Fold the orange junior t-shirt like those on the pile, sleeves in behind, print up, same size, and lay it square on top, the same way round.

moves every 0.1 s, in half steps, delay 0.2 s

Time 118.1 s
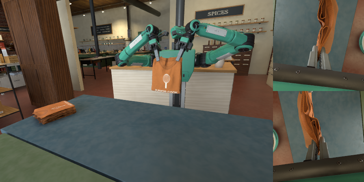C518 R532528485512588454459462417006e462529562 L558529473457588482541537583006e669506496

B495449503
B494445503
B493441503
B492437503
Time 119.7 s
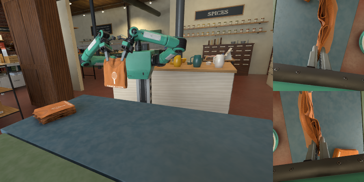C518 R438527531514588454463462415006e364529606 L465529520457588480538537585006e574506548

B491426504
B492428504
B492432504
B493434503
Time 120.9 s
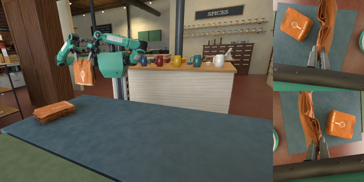C518 R369527562515588455465462415006e295529634 L396529552458588479536537586006e506506581

B497473502
B497478501
B498484500
B499489500
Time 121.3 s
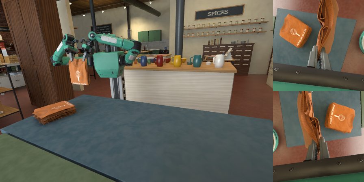C518 R358527567516588455465462414006e285529638 L385529557458588479535537586006e496506586

hold
B500496503
B499493508
B498487515
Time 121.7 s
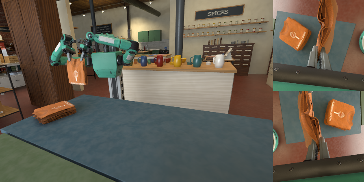C518 R354527568516588455465462414006e282529639 L381529558458588479535537586006e493506588

B498481521
B498474527
B497467533
B497462540
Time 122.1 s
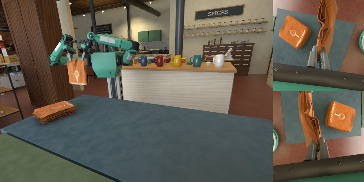C518 R356527568518588456469462413006e279529634 L384529559459588477531537587006e493506595

B497457546
B497452551
B496447556
B496442561
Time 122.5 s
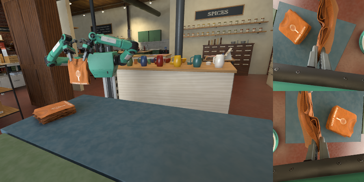C518 R358527568523588458480462410006e274529624 L387529562462588472520537591006e491506612

L497498502500498500500 B497439565
B497435569
B497431572
B496428575
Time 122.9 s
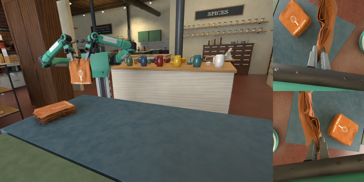C518 R361527568529588462494462408006e270529612 L390529567467588467506537593006e486506629

B497426577
B497425579
B497424581
B497423582
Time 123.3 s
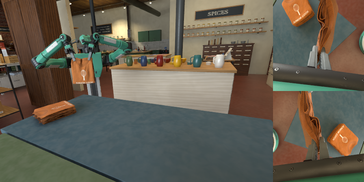C518 R365527568537588470516462409006e266529586 L394529574476588460483537591006e470506661

B497423582
B497423581
B496424580
B496425579
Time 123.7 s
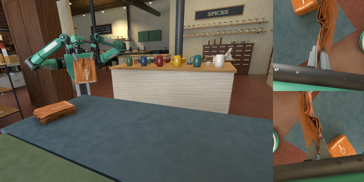C518 R370527570543588480537462415006e269529564 L396529582486588455462537585006e449506685

B497427577
B497430574
B497433571
B496436568
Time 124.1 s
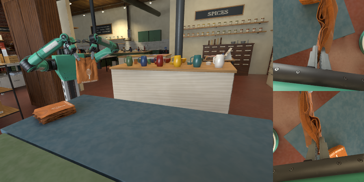C518 R373527572547588490555462426006e276529544 L396529590497588453444537574006e425506702

B497440563
B497444559
B497448555
B496454549
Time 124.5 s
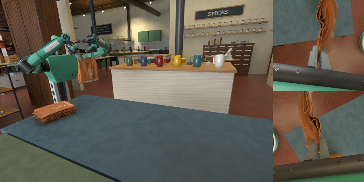C518 R375527575548588499568462438006e286529529 L394529597506588453431537562006e403506712

B497459543
B497465537
B497470531
B498476525
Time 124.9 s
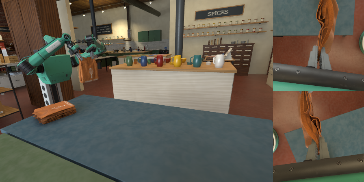C518 R377527577547588506576462448006e294529520 L393529601512588455423537552006e386506717

B499482519
B499489512
hold
B499497502
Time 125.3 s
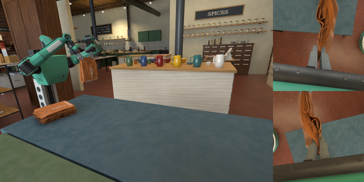C518 R378527578547588509580462453006e297529516 L392529603515588456420537547006e378506718

B499493503
B498486506
B498480508
B497474510
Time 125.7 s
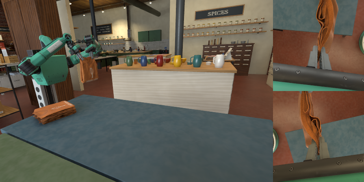C518 R378527578547588509580462454006e297529514 L391529604515588456419537546006e376506717

B496469512
B495464515
B495459517
B494453519
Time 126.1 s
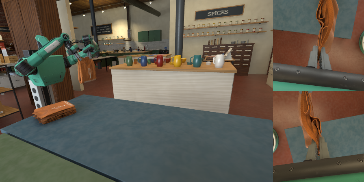C518 R374528572546588511582462456006e296529506 L387529598517588456418537543006e368506711

B494448520
B493444522
B493440524
B492437526
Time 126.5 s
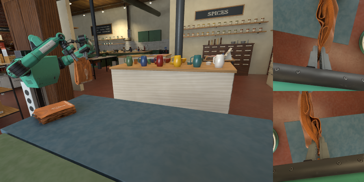C518 R368527562546588513584462461006e294529491 L380529589519588457416537539006e353506700

B492434527
B492431528
B492427529
B492426530
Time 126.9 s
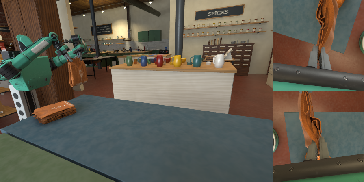C518 R361527549545588517587462467006e292529472 L371529577522588459413537532006e336506684

B492424530
B492424531
B491422531
B491423531
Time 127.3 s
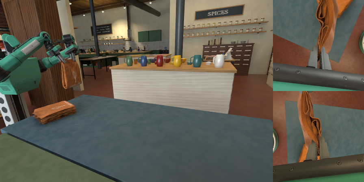C518 R355527532543588521589462475006e293529449 L362529561526588461410537525006e318506665

B491423531
B492424531
B492426530
B492428529
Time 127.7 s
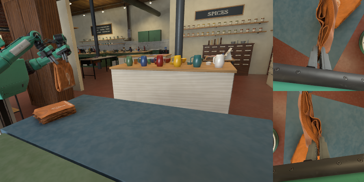C518 R349527515541588524591462483006e295529427 L354529544529588463409537516006e300506644

B492430528
B492432527
B492436526
B493440524
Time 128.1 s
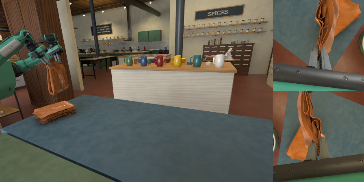C518 R346527498539588528592462491006e299529406 L348529527532588466408537509006e287506623

B493443523
B494447521
B494452519
B495457517
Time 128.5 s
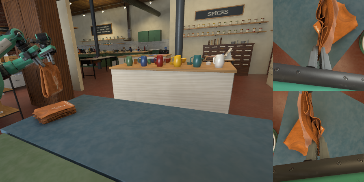C518 R344528484537588531593462497006e304529389 L344529513535588468407537502006e276506605

B495462516
B496468513
L497498502 B497474511
B497479508
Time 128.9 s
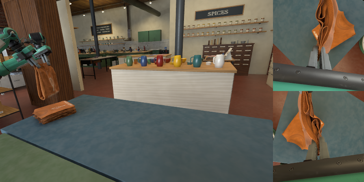C518 R343527474535588532593462502006e307529378 L342529503536588470407537498006e270506593

B498485506
B499491504
hold
hold
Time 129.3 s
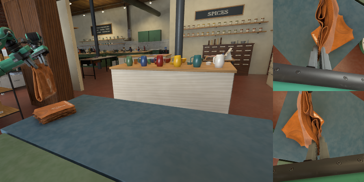C518 R343527469534588533593462504006e309529374 L341529498537588471407537496006e268506587

hold
hold
hold
hold
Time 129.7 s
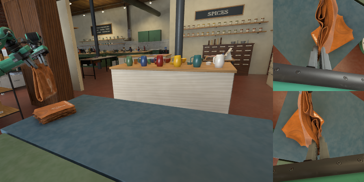C518 R343528470534588533593462504006e309529374 L341529499537588471407537495006e268506587

hold
hold
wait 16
R502500503500496500500 L500500503500496500500
R508502507498492501500 L502502506500492500500
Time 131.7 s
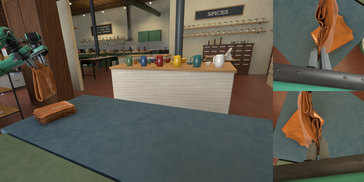C518 R343527469534588533592462504006e309529374 L341529499537588471407537495006e268506587

R513504510498490501500 L503502510499490498500
R517504512499488498500 L504502512499490498500
R519504516499486498500 L505504514500488500500
R520504517500486500500 L508504514500486500500
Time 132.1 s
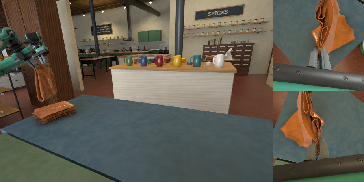C518 R346529471532588534592463510006e310530376 L342530500539588473408538490006e267506588

R523506517502484499500 L508506514500484500500
R526506518502484499500 L509506516500482500500
R527506519500482500500 L509506516500482500500
R527506522500482500500 L510506517500482500500
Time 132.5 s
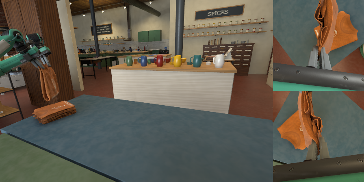C518 R352530475528588538590462520006e311531379 L344532504541588477409537480006e267506588

R527508522500482500500 L510508517500480500500
R528508524499480498500 L510508517500480500500
R530508523500480497500 L510508517500480500500
R529508525502480499500 L510508517502480499500e501494494
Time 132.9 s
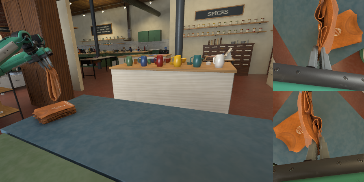C518 R358532480523588541587463532006e312533385 L347534507544588483413537468006e267506588

R529508525500480500500 L512508516502478499500e502492493
R529508525500480500500 L512508516500480500500e504494492
R529508525502480499500 L512506516500480500500e505500494
R529508525502480499500 L511508514500480500500e507502492
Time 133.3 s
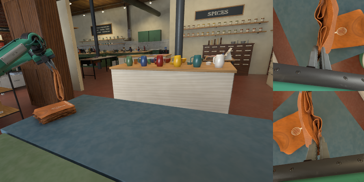C518 R364534486516588544582463544006e314533392 L350536511546588490418537456006e267504588

R528506524499480498500 L512506513500480500500
R525506523499482498500 L512506513500482500500
R524508525499482498500 L511506514500482500500
R523506523502484499500 L510506513500482500500
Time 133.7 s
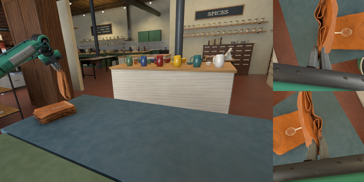C518 R371536491510588546575463555006e314532401 L353537514547588496425537445006e267504587

R523506520502484499500 L510506510499484498500
R522504519500486500500 L509504508499484498500
R518504517499486498500 L508504507500486500500
R515504516499488498500 L508504507500488500500
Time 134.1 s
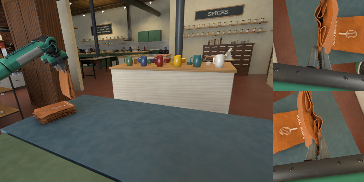C518 R376538496505588547568463563006e314530410 L355539517547588501432537437006e268504586

R512504513500490500500 L506504505502490499500
R508502511500492500500 L504502505502492499500
L501500502500494500500
R499498498
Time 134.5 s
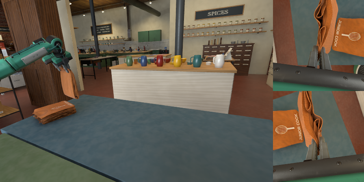C518 R379539499501588547563463568006e312528418 L357540518547588505437538432006e269504584

hold
hold
hold
hold
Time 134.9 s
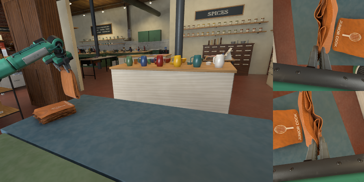C518 R380539499501588547563463569006e312527419 L357541518547588506438537431006e269504584

hold
hold
R495498496
hold
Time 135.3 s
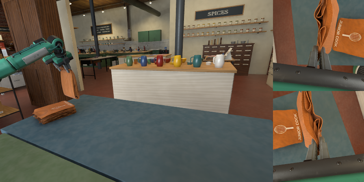C518 R380539500501588547563463569006e312527419 L357541518547588505438537431006e269504584

hold
hold
hold
hold
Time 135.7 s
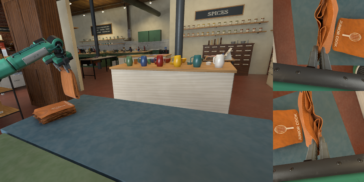C518 R379539499501588547563463568006e312528418 L357541518547588505438537431006e269504584

hold
hold
hold
hold
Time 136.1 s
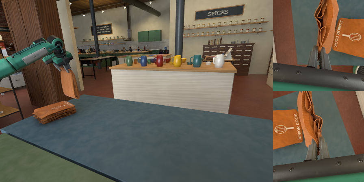C518 R379539499501588547563463568006e312528418 L357541518547588505438537431006e269504584

hold
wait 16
R496500498
R494512495502498499500 L495510496
R494526492502498496500 L492524493502498499500
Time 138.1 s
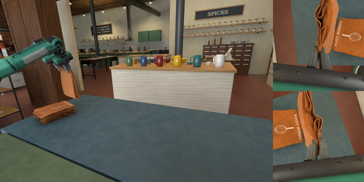C518 R379539499501588547563463568006e313528418 L357541518547588505438537431006e269504584

R492532489502500496500 L490532490503498498500e504506499
R488530487505500496500 L490530487504500495500
R484526485506500495500 L486526485505500494500
R481522482506498495500e503532455 L482524483506500495500
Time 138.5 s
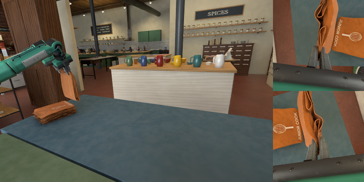C518 R379544498503588548562461568006e314534412 L356546517548588507438539432006e270505585

R480518480508498494500 L480520480508500494500
R477516477508500491500 L479516478508500491500
R475516477508500491500 L477514477510498490500
R473514475510498490500 L475514477510498490500
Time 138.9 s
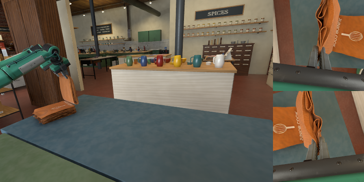C518 R375549495506585553560455566006e315542400 L353551514552585511440545434006e270505584

R475514474511498492500 L473514475511500492500
R475514474511500492500 L475516474511500492500
R475512477511500492500 L476516475510500490500
R476516478508500491500 L476516478510500490500e510492480
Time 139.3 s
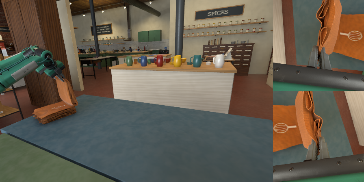C518 R371553490512580559557446563006e313550388 L348554509557580517443554438006e272504581

R476516478508498491500 L476516478508500491500e510492477
R476516478508498491500 L477516480508500491500
R479518478510500493500 L479518478510500493500
R480518480510500493500 L480518480510498493500
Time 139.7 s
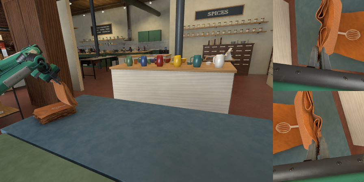C518 R366556485516575564553439559006e310557378 L344558504562575522447561441006e274502577

R480520480508500491500 L480520480508498491500
R478520481508498491500 L480520480508500491500
R478520481510498493500 L478522481510500493500
R480522480510500493500 L480522483510500493500
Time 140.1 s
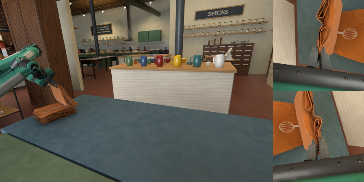C518 R363560481520571568550433555006e308562372 L341562500566571526450567445006e276502572

R481522482508500491500 L480522483507500492500
R480522483507500492500 L480522483507500492500
R481522484507500492500 L481522484507500492500
R481524484507500492500 L481524482510500493500
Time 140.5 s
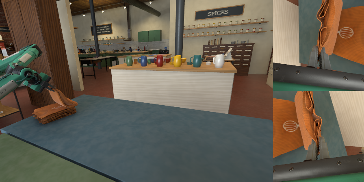C518 R359566477524565573545427550006e302570363 L336567496570565530454573449006e280503565

R481524482510500493500 L482524483510500493500
R480522483510500493500e473522468 L482524483507500492500e517506462
R482522483507500492500 L481524484507500492500
R482522486507500492500 L481522484507500492500
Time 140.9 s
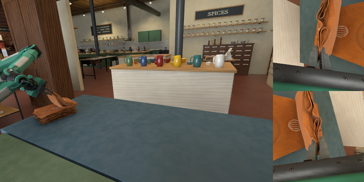C518 R355571473527559576542422546006e296575356 L333573492573559534458578454006e284504558

R481524484508500491500 L481524484508500494500
R482524486507500492500 L484524485508500494500
R488514491505498496500 L488514491
L494504499502500496500
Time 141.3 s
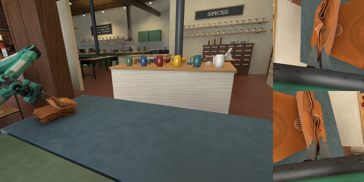C518 R352576469530554579538417542006e290579350 L329578489575554537461582458006e287506551

R497498502502500499500
hold
hold
hold
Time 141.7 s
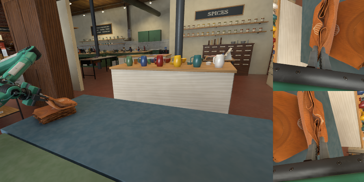C518 R351578469530552580537416541006e289580349 L329579488577552538463584459006e287507549

hold
R501498504
L498498504
R499498506
hold
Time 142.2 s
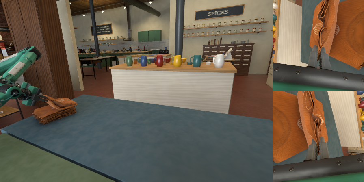C518 R351578469531552580537416540006e290580349 L329579488577552538463584459006e287507550

hold
hold
L498498501
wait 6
R496500501 L496500501
R488512491502500496500 L490514493503498498500
R481526484505500494500 L484528485508498494500
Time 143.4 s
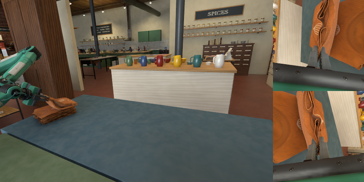C518 R351578469531552580537416540006e290580349 L329579488577552538463584459006e287507550

R477534480508500491500 L480536480510500490500
R478534481510500490500 L478534481510500490500
R481534484510500490500 L481534484508500491500e514524449
R482534486508500491500 L482534486510500493500e511520449
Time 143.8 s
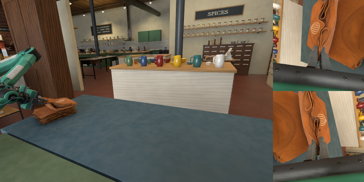C518 R348583466533547582533413537006e283585343 L326585485579547541467587463006e291512540

R482532486508500494500 L482534486508500494500e507510442
R485530486508500494500 L483532488507500492500e503498440
R484526489508500494500 L486526488505500494500e501502449
R484524489 L487522490505500496500
